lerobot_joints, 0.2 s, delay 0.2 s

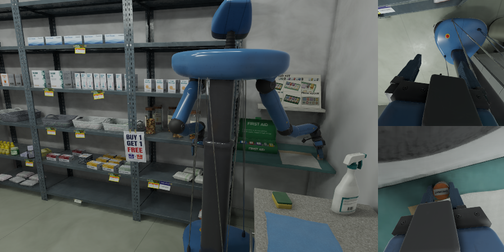R joints 40 31 62 -14 -80 48, 495 -631 31, 2 -33 -95, -100 -6 0, 39. L joints -6 -52 137 0 -85 -3, 130 210 17, 0 0 -100, -17 -98 0, 94. Torso joints 741. Base. Camera -1279 -303 594, 90 38 -23, 40 -92 2
{"right_j1.pos": 39.7, "right_j2.pos": 30.7, "right_j3.pos": 62.3, "right_j4.pos": -14.2, "right_j5.pos": -80.2, "right_j6.pos": 47.6, "right_grip.pos": 42, "left_j1.pos": -6.5, "left_j2.pos": -52.1, "left_j3.pos": 137.3, "left_j4.pos": 0.0, "left_j5.pos": -85.2, "left_j6.pos": -3.5, "left_grip.pos": 100, "t1.pos": 741.4, "forward.pos": 0.0, "left.pos": 0.0, "turn_left.pos": 0.0}

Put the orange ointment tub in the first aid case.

{"right_j1.pos": 39.3, "right_j2.pos": 28.2, "right_j3.pos": 71.7, "right_j4.pos": -12.9, "right_j5.pos": -85.8, "right_j6.pos": 41.7, "right_grip.pos": 39, "left_j1.pos": -6.4, "left_j2.pos": -52.1, "left_j3.pos": 137.3, "left_j4.pos": 0.0, "left_j5.pos": -85.2, "left_j6.pos": -3.6, "left_grip.pos": 100, "t1.pos": 741.4, "forward.pos": 0.0, "left.pos": -0.1, "turn_left.pos": 0.0}
